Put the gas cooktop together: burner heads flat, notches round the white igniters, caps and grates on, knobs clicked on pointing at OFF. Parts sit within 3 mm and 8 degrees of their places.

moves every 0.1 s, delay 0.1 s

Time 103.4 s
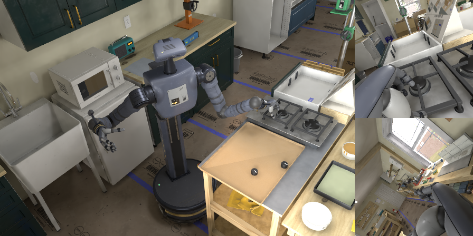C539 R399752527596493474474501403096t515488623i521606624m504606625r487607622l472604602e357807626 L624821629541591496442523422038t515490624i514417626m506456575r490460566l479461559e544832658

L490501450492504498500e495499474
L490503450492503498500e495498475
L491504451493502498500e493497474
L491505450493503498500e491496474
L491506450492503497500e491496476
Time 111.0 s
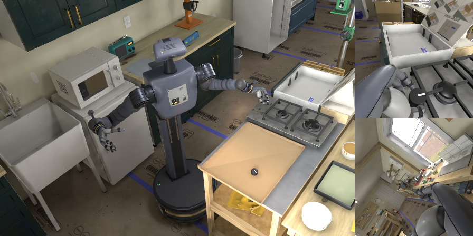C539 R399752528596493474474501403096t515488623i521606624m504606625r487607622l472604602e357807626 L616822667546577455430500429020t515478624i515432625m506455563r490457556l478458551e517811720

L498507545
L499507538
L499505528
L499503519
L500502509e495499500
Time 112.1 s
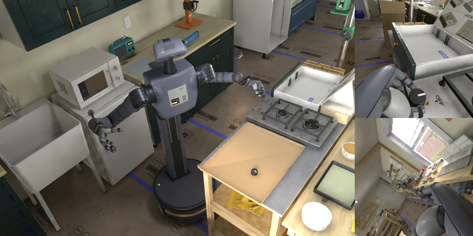C539 R399752527596493474474501403096t515488623i521606624m504606625r487607622l472604602e357807626 L616826692546577455430500429020t515478624i515432625m506455563r490457556l478458551e502800727

L506503494500500499500
L510506489
L514509486501500498500
L513511487
L507513492500500499500
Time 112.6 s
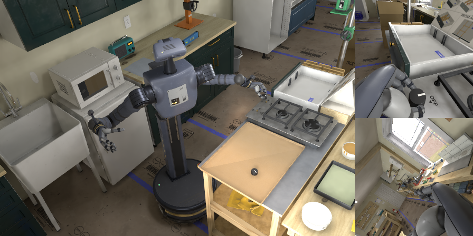C539 R399752527596493474474501403096t515488623i521606624m504606625r487607622l472604602e357807626 L620828688547576455430501429020t515478624i515432625m506455563r490457556l478458551e506805724

L502513497
L500512500
L500508500
L500504500
hold
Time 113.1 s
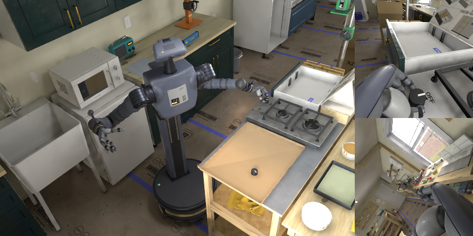C539 R399752528596493474474501403096t515488623i521606624m504606625r487607622l472604602e357807626 L622835686548575455429502429020t515478624i515432625m506455563r490457556l478458551e507809720

hold
hold
Lt500492499i501507499
Lt500501500i500501500
Lt500502500i500499500
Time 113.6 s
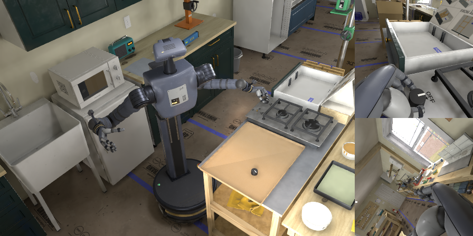C539 R399752527596493474474501403096t515488623i521606624m504606625r487607622l472604602e357807626 L622835686548576455430502429020t515479624i515431625m506455563r490457556l478458551e507810720

Lt500503500i500498500
Lt500503500i500496500
Lt500503500i500495500m500501503r500501502l500501501
Lt500501500i500496500m500501507r500503503l500501504
Lm500502507r500501505l500501503
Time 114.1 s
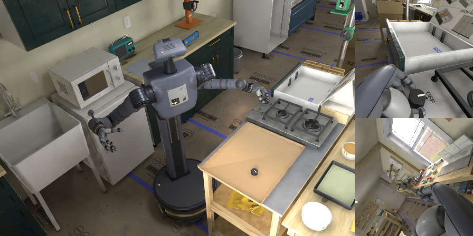C539 R399752527596493474474501403096t515488623i521606624m504606625r487607622l472604602e357807626 L622835686548576455430502429027t515483624i515426626m506455563r490457556l478459551e507810720

Li500499500m500500506r500501503l501501505
Lm500500505r500500502
L500498500r500501505l500500503
L500494500l500500502
L500491500r500501503
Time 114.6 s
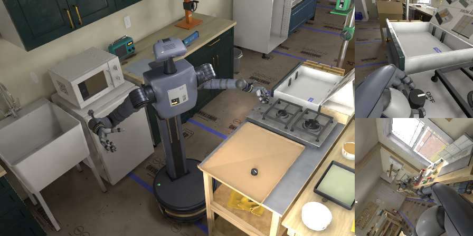C539 R399752527596493474474501403096t515488623i521606624m504606625r487607622l472604602e357807626 L622834686548576455430502429028t515483624i515424626m506457573r490459562l478460557e507809720

L499490499499500501500r500500501
L499493498r500500501l501500501
hold
L500499499
hold
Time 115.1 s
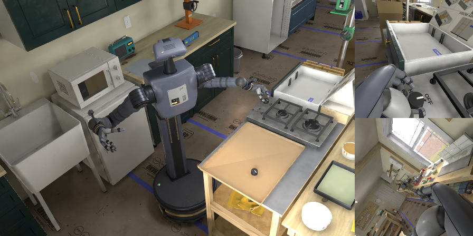C539 R399752527596493474474501403096t515488623i521606624m504606625r487607622l472604602e357807626 L621831685547576454430501429028t515483624i515424626m506457574r490460566l479460559e508808722

Ll500501500
Lt500491500i500509500
Lt500488500i500513500
Lt500488500i501513500
L500500501t500496500i501507500
Lt500496500
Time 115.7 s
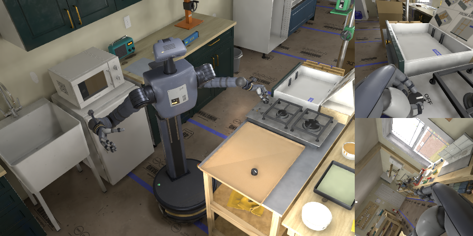C539 R399752527596493474474501403096t515488623i521606624m504606625r487607622l472604602e357807626 L621831685547576454430501429009t515471625i515437626m506457574r490460566l479461560e508808722

Lt500499499i500503499
Lt501494498i501507498m500500499r500499499l500499499
Lt500498499i500502499m500500501r500499500l500499500
Lt500494499i500505499m500500499r500500499l500500499
Lt500491497i501508497m500500497r500500497l501500497
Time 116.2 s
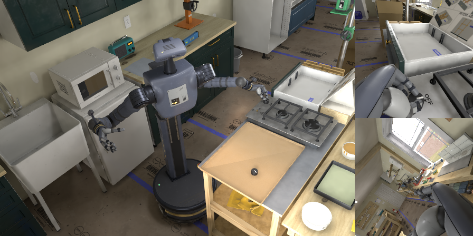C539 R399752527596493474474501403096t515488623i521606624m504606625r487607622l472604602e357807626 L621831686547576454430501429002t515467623i516443624m507457574r490459566l478460559e508808722

Lt501489497i502510496
Lt500505502i499492502m500500502r500500502l500500502
Lm500500502r500500502l500500502
Lm500500502r500500502l500500502
Lm500500501
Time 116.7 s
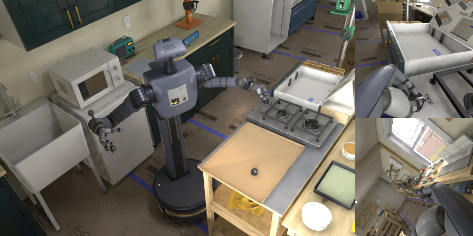C539 R399752527596493474474501403096t515488623i521606624m504606625r487607622l472604602e357807626 L621831686547576454430501429003t515466624i516440625m507456573r490460565l479461559e508808722

hold
L500503500
L500507500e500500500
L500510500t499500500
L501514500500500501500
L501516500t497501500i499501500
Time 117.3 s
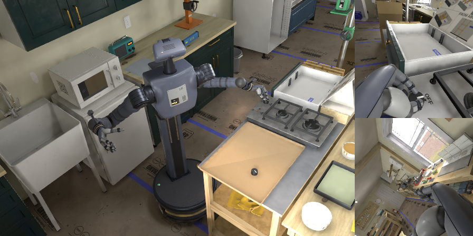C539 R398752527596493474474501403096t515488623i521606624m504606625r487607622l472604602e357807626 L621831686548575454429502429004t517467624i516439625m507456574r490460566l479461559e507808722

L501516499t496501500
Lt497497499i500504499
Lt497492498i500509497m500500497r500500498l500500498
Lt498487496i501514495r500500497
L501513499t498492497i501510496r500500498l501500498
